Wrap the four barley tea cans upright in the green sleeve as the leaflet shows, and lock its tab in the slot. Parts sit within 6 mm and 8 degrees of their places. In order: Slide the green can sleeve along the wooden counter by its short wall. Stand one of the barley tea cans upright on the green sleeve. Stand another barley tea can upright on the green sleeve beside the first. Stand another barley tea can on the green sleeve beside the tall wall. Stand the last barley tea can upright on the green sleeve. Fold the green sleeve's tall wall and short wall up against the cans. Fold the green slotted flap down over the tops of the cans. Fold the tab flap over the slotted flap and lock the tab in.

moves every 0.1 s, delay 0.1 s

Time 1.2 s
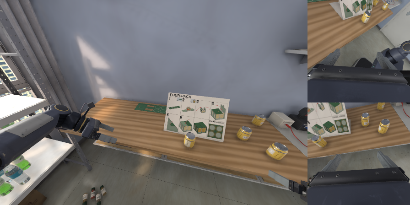C530 R618597293520564574596504471110e541545209 L454595338575564517545470416110e424540254 E504530

hold
R500498500 L500498500
R500493500e500493500 L500493500e500493500
R500486499e500486500 L500486499e500486500
R500481499e500481500 L500480499e500481500
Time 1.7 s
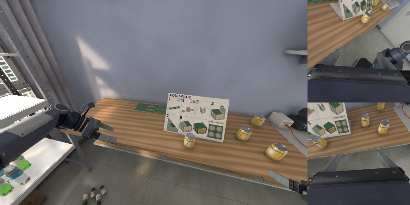C530 R618597293520564574596504471110e541545209 L454595338575564517545470416110e424540253 E504530

R500476500e499480500 L500476499e500480499
R500473500e499479501 L500473500e500479499
R500477499e499479500 L501477500e500479500
R501479499e500479500 L501479500e500479500
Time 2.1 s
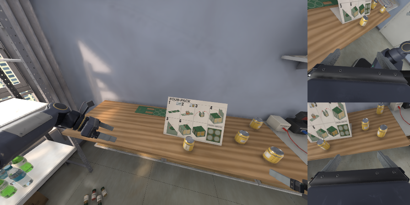C530 R618596293520564574596504471110e541545209 L454593338575564517545470416110e424540253 E504530

R501479500e501479500 L500479499e500479500
R500479500e500479500 L500479499e500479500
R500479500e500479500 L500479500e500479500
R500480500e500479500 L500480500e500479500
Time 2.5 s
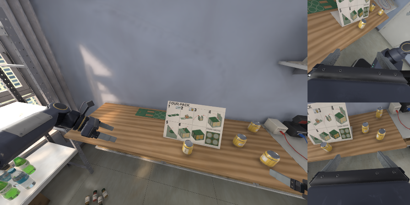C530 R618596293520564574596504471110e541545209 L454593338575564517545470416110e424540253 E504530

R500479500e500479500 L500479500e500479500
R500479499e500479500 L501478499e500479500
R501479499e500480500 L501479499e500479500
R501480499e501479500 L500480499e500479500
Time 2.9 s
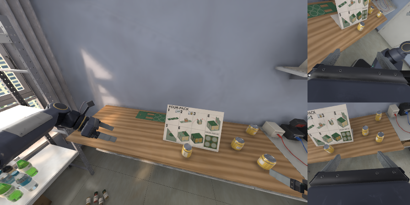C530 R618596293520564574596504471110e541546209 L454593338575564517545470416110e424541253 E504530

R500482500e501479500 L500482500e500479501
R500487500e502480499 L500486500e500480502
R500493500e502488499 L500492500e500488501
hold
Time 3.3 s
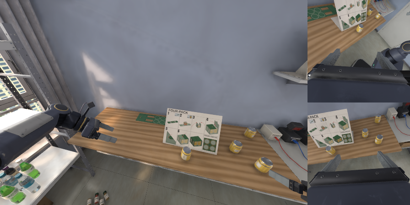C530 R618598293520564574596504471110e542545209 L454595338575564517545470416110e424540254 E504530

hold
hold
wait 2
E498512
E494538
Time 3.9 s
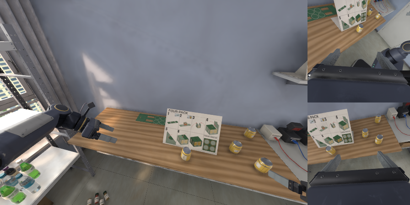C530 R618597293520564574596504471110e541545209 L453595338575564517545470416110e424540254 E504531

E489567
E486583
E487576
E491550
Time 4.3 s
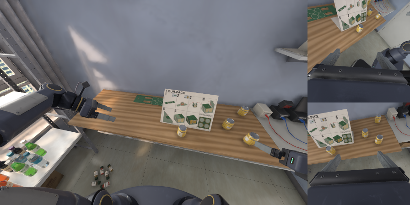C545 R615592301517564575597504475110e542540213 L449590339574564520548470418110e423534253 E501546

hold
hold
hold
hold
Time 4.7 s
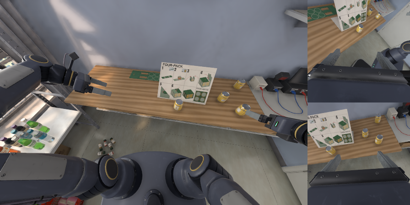C552 R614590305515564575597504477110e543537216 L446587340574564522550470419110e423532253 E500553

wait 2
B501500500
B507501498
L500500500 B518503493
B530505489
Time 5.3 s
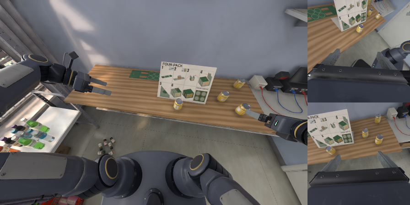C552 R614590305515564576597504477110e542537218 L446587340574564522550470419110e422532256 E500553

B541507486
B549508483
B558509479
B561509478
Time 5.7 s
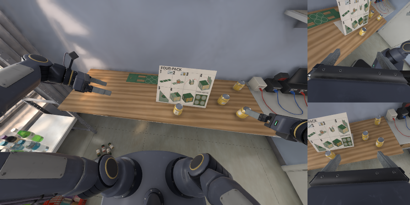C552 R614590305515564575597504477110e543537216 L446587340574564522550470419110e423532254 E500553

B566510476
R500500502 B564509477
B564509477
B558509479
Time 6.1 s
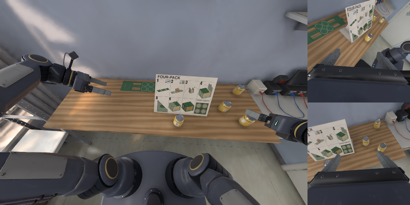C552 R614590305515564575597504477110e542537219 L446587340574564522550470419110e423532257 E500553

B551508482
B543507485
B533505488
B521503492
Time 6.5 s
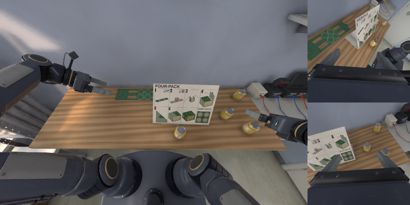C552 R614590305515564575597504477110e542537216 L446587340574564522550470419110e423532254 E500553

B510502496
hold
hold
hold
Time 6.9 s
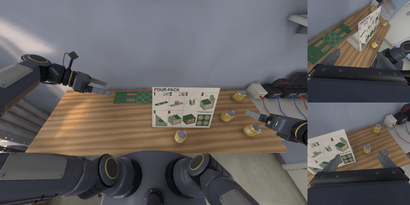C552 R614589305515564575597504477110e542537216 L446587339574564522550470419110e423532253 E500553

hold
hold
hold
hold
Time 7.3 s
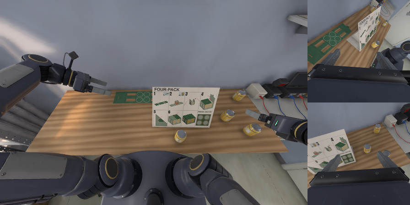C552 R614590305515564575597504477110e542537216 L446587340574564522550470419110e423532253 E500553

R507506507500501500485 L501509505501502501460
R514513516499502500500 L503521512502504501460
R522520527499503500500 L505533521504507501460
R528525534499503500500 L505542526505509502500
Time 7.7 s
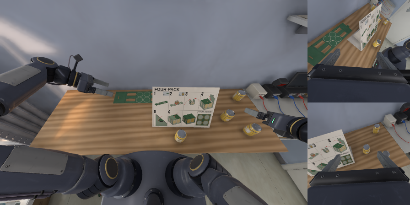C552 R619594312517565574597504475106e551534222 L447595345575564520545473415110e420533261 E500553

R531528537499504500500 L505546528505509503500
R532528537499505499500 L505547528505509503460
R532528537499505499500 L505547528505510503460
R532528538499504500500 L504547528506510503472
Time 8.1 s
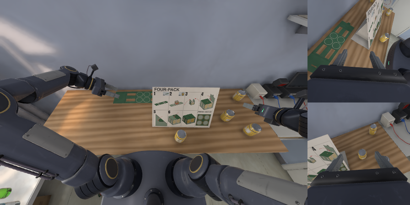C552 R632607328521566572595503469095e570531238 L449616357574566513533481408053e415540281 E500553

R532528537499504500500 L504547528506509503500
R531527536499505499500 L504547528505509503500
R531527537499505499500 L505547528505509503500
R531527537499504499500 L505546527505509502500
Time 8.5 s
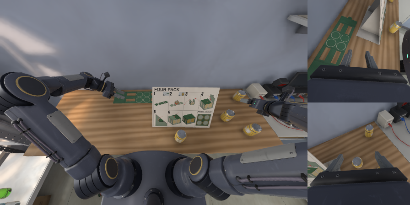C552 R645619344525568569593503464095e584534260 L451636369573568507520489403039e412552300 E500553

R533528537499504500500 L504547527505508502500
R532527537499504500500 L504547527505508502500
R531527537499504499500 L504546525505507502500
R532527537499503499500 L503544523505507502500
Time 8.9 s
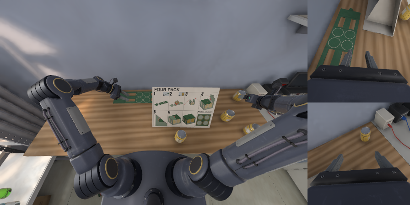C552 R659632360529570566591501459095e594543281 L453657381572569503508496400039e412569316 E500553

R531527537500503499500 L502534517504505502500
R531527537500504499500 L502523511502503502500
R530526535499504500500 L501511505
R528525533499504500500 L500503501
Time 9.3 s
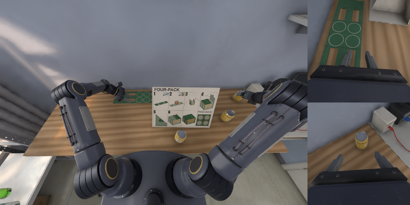C552 R672644376532571563589501454095e600560300 L454668387571571501502500400039e414579323 E500553

R521519526 L499499499501500500500
R514512517500502499500
R508505508
hold
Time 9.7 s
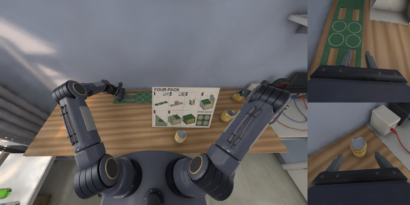C552 R679651385534571561588500452095e602572309 L454668387571571502502500400039e414579323 E500553

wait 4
L499499499
R499498498
hold
hold
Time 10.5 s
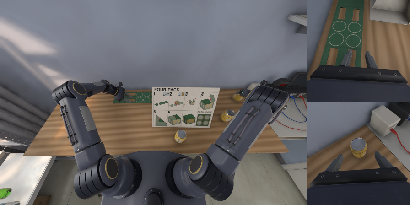C552 R679651384534571562588500452095e602571308 L454668387571571502502500400039e414579323 E500553

hold
R502505504 L500507498
R505512510 L500514498
R508519515 L500516499
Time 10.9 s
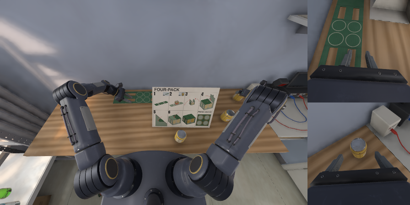C552 R680653387534571562588500452095e603575310 L454671387571571501502500400039e414581324 E500553

R510520518 L500514499
R509519516501500500500 L499509499500501500500
R507515513 L499504499500501500473
R506512511
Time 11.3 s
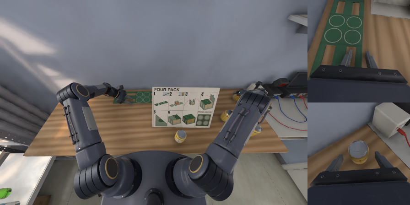C552 R684662394534571562588500452095e606589315 L454675386571571501501500400039e414584325 E500553

R505509508 L500501499
R502505504
hold
hold
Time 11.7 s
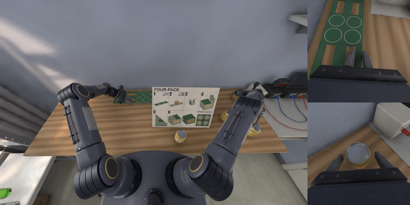C552 R685665396534571562588500452095e607595316 L454676387571571501501500400020e414584325 E500553

R499498499500500500460
hold
R499499499
L500501499500500500504
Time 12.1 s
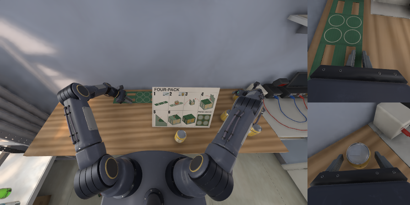C552 R685664396534571562588500452080e607595316 L454675387571571501501500400020e414584325 E500553

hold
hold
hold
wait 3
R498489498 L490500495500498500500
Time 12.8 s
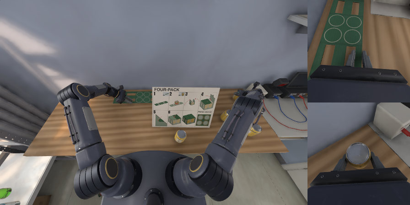C552 R685664396534571562588500452064e607595316 L454675387571571501501500400020e414584325 E500553

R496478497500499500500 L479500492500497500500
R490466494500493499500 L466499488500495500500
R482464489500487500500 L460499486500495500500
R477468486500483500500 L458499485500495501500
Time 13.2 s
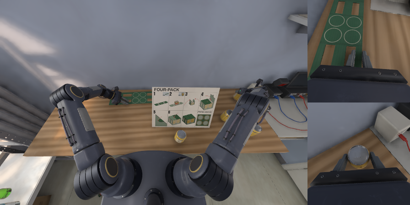C552 R682653394528571565592500460066e606583312 L442675382571570505507500400020e407582320 E500553

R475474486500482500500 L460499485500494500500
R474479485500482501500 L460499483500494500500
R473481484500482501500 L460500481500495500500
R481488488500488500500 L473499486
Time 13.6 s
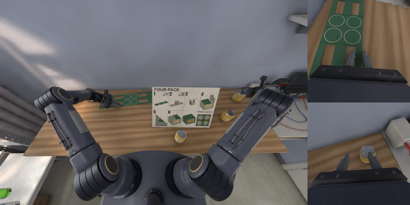C552 R671643388510571570599500486055e606571304 L425675376570571511516500401020e399580314 E500553

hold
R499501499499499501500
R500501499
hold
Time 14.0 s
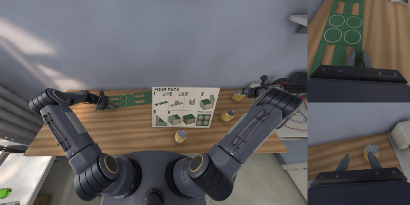C552 R669643387507571570600500490055e606570303 L422675374570571511516500401020e398580312 E500553

hold
R504502496500503500540 L491500493500498500500
R509506493500506500500 L482500486500497500500
R513508491501509500500 L476499478
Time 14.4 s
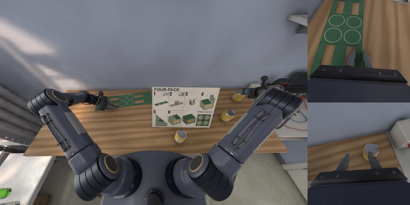C552 R670644386509571569599500486055e607570303 L419675372570571513518500402020e397580310 E500553

R515508490501510499500 L475499473
R514509491500510499500 L477499468500502500500
R514510493500510500500 L480500465500504500500
R513515500500507500500 L482500463500506500500
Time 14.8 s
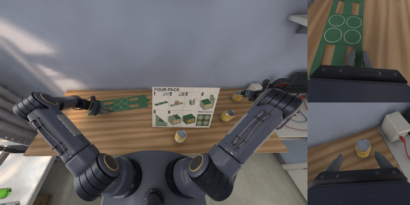C552 R678649383521571567595500470095e607571304 L408675357570571511515500401020e392577304 E500553

R512519508500505500500 L485500462500509500500
R509521516 L488499462500510500500
R507521519 L490500460499511500500
R507521519 L492500458499512500500
